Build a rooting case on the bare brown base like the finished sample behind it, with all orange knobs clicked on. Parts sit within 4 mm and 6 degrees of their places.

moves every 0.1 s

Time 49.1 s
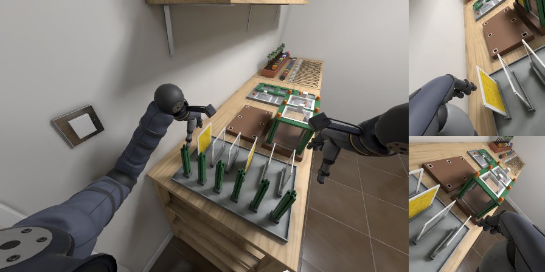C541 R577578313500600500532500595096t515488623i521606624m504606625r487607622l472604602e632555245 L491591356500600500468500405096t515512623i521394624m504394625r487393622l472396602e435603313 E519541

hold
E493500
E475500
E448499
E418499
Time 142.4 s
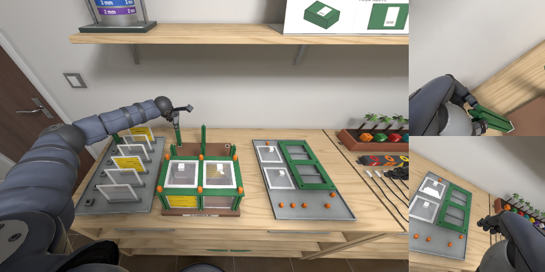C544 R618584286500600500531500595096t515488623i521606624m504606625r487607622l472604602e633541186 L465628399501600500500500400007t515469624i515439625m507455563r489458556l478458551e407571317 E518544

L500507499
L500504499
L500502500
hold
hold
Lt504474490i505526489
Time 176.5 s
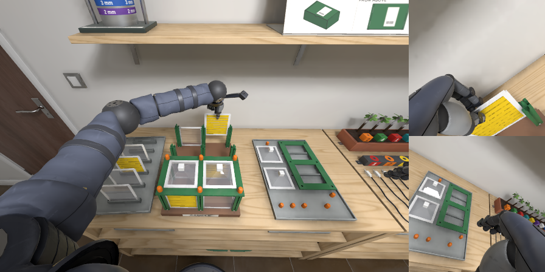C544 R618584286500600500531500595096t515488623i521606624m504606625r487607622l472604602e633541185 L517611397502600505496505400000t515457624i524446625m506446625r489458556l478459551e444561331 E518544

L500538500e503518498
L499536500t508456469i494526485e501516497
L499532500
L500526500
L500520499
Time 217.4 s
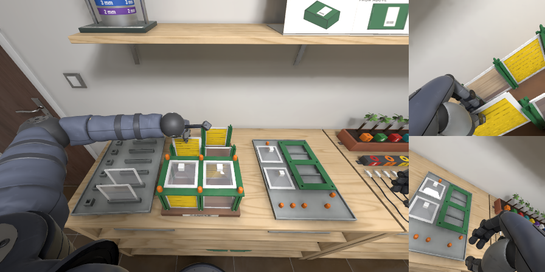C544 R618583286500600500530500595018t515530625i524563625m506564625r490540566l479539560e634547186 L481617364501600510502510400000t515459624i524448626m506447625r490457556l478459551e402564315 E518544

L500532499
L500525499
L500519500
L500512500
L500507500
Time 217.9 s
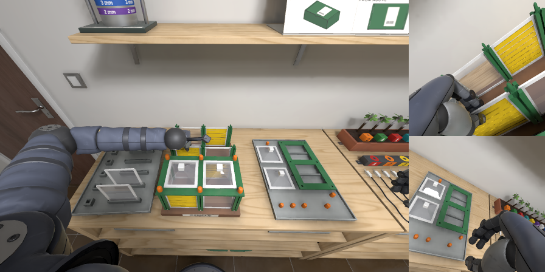C544 R618583286500600500530500595018t515530625i524563625m506564625r490540566l479539560e634547186 L481630364501600510502510401000t515459624i524448626m506447625r490457556l478459551e403570315 E518544

L500503500t508456469i491529483
hold
hold
hold
Lt504475488i496516493m499512493
Lt500500501i501500500m500501500
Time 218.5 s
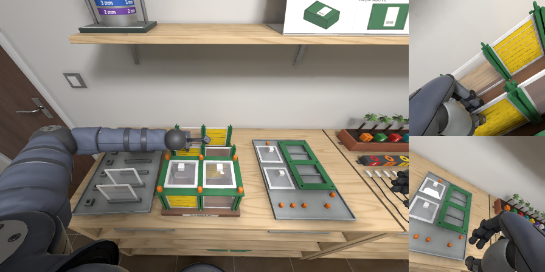C544 R618583286500600500530499595018t515530625i524563625m506564625r490540566l479539560e634547186 L481631364501599510502510401000t516460624i527449626m505447625r490457556l478459551e404570315 E518544

Lt500501500i499498500m500498500
Lt499501499i497497500m501497500
Lt500502499i498496500m500496500
Lt500507499i499491499m500492500r500501502l500501501
Lt500510500i499489499m500491500r500500504l501503503
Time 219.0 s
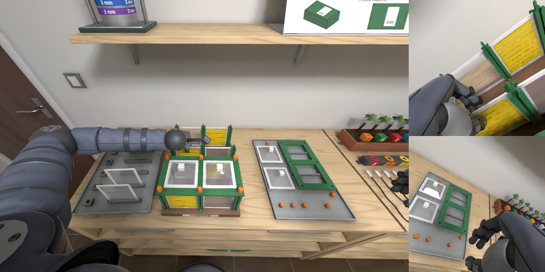C544 R618583286500600500530500595018t515530625i524563625m506564625r490540566l479539560e634547186 L481631364501600510502510401006t515464624i524443626m506442625r490457557l478459551e404570315 E518544

Lt500507500i500493499m501495500r500501504l501502505
Lt500503501i500497500
Lr500503504
L500496500r500502504l500499503
L499489500r500501504
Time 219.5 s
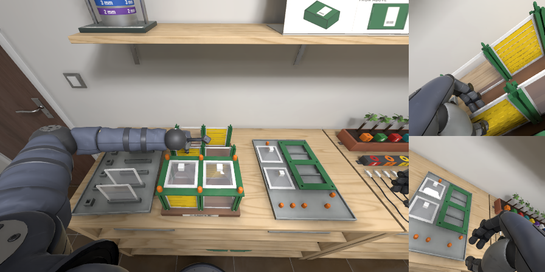C544 R618583286500600500530500595018t515530625i524563625m506564625r490540566l479539560e634547186 L481630364501600510502510401019t515470625i524436625m507437625r490460564l478460557e403570315 E518544

L497480500r500500502l500500503e496489500
L494470499r500500502e494484499
L487466497499500500500t500501500m500499500e487482494
L478467494
L469475490498500501500
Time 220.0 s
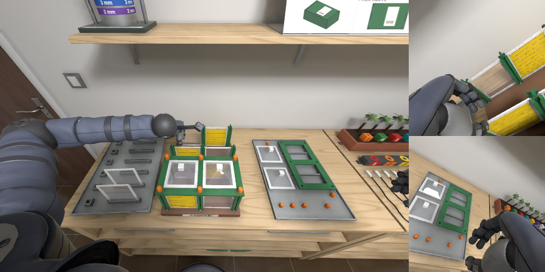C544 R618583286500600500530500595018t515530625i524563625m506564625r490540566l479539560e634547186 L474614362501600509502509400020t515471625i524436625m507436625r490460566l478461559e397562312 E518544

L462484486
L456492483498499500500
L453497481498499500500
L453499481498500500500
L453501480498500500500
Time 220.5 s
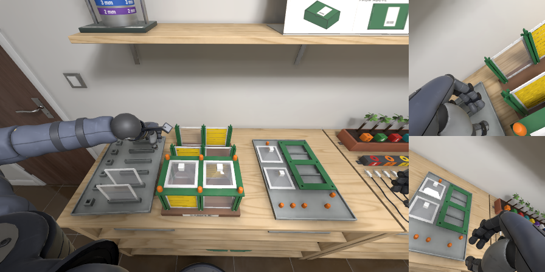C544 R618583286500600500530500595018t515530625i524563625m506564625r490540566l479539560e634547186 L450611352501600506503506400020t515471625i524436625m507436625r490460566l478461559e379556292 E518544

L453503480498500500500
L454507481498500500500
L455512482498499500500
L457518483498499500500
L460521484498500500500e493490463
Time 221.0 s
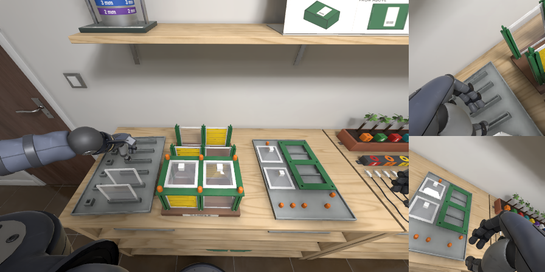C544 R618583286500600500530499595018t515530625i524563625m506564625r490540566l479539560e634547186 L425618342500600502504502400020t515471625i524436625m507436625r490460566l478461559e369548265 E518544

L462522485498500501500
L468519488
L477515491499500500500
L486509495
L495504498
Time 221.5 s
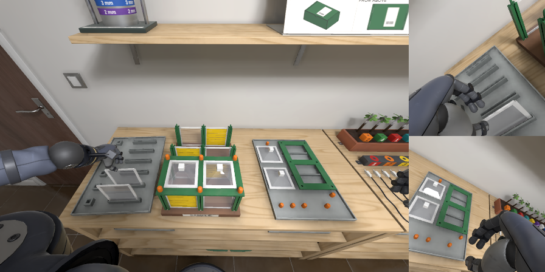C544 R618583286500600500530499595018t515530625i524563625m506564625r490540566l479539560e634547186 L412626337500600500504500400020t515471625i524436625m507436625r490460566l478461559e367544254 E518544

L499501500
hold
hold
L500503500
L500508500
L500512500
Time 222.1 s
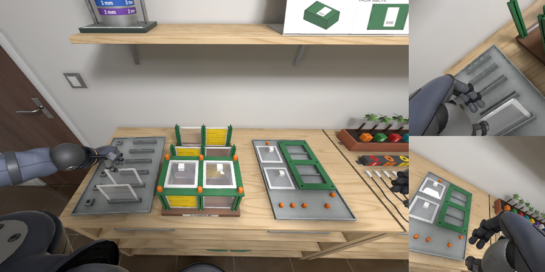C544 R618584286500600500530499595018t515530625i524563625m506564625r490540566l479539560e634547186 L412628337500600500504500400020t515471625i524436625m507436625r490460566l478461559e367545255 E518544

L500515500
L500515500
L500514500t500495500i500504500m500504500
L500511500t500494500m500505500
L500507500i500505500
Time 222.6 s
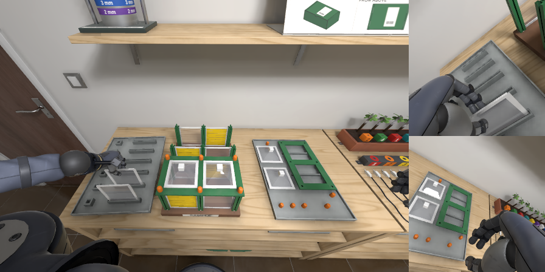C544 R618584286500600500530500595018t515530625i524563625m506564625r490540566l479539560e634547186 L412635337500600500504500400012t515467625i524440625m507440625r490460566l478461559e368546258 E518544

L500503500t500495500i500505500m500505500
Lt500495500i500505500m500505500
Lt500495500i500505500m500505500
Lt500495500i500505500m500505500
L500500500t500495500i500505500m500505500
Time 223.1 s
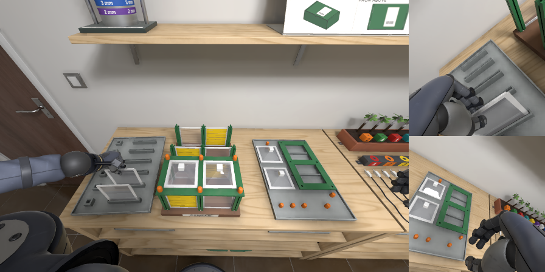C544 R618584286500600500530499595018t515530625i524563625m506564625r490540566l479539560e634547186 L412636337500600500504500400001t515462625i524446626m507446626r490460566l478461559e368546259 E518544

Lt502482493i498508497m499508496r500500499l501500499
Lt505464480i496516492m498515490r500500497l501500497
Lt508452466i494522486m497522484
L500499500t507455468r500500497
L500495500t507454468i491524487m497523485r500500497l501499498
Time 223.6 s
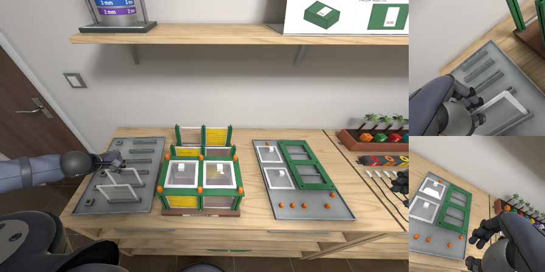C544 R618584286500600500530500595018t515530625i524563625m506564625r490540566l479539560e634547186 L412635337500600500504500400000t515458624i524447625m506447625r490460563l479461556e368546259 E518544

L500489500i493525487l501499498
L501481500r500500497l500499498
L503475502500502500500
L508469507500505500500r500499497l500500498
L513465512500508500500
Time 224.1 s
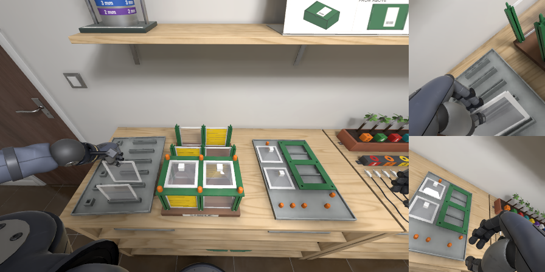C544 R618583286500600500530499595018t515530625i524563625m506564625r490540566l479539560e634547186 L414622339500600500499500400000t515458624i524447625m507447625r490460559l479460553e367544255 E518544

L519461517500512500500i493525486r500499498l500499498e500503505
L523459521500515500500e500507511
L525457523501516500500r500499498l500499498
L526458523501517500500
L526458523501517499500
